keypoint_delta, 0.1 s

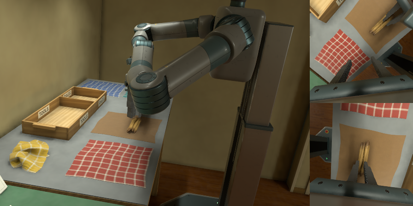R -34 538 1317, 0 100 0, -99 0 14, 19. L -25 440 1099, 0 100 0, 68 0 74, 77. Base. Camera 604, 3 34 94, 99 -10 0

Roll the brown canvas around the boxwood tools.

R504493503500500499500500499 L511523527507500479493500522 B500500500
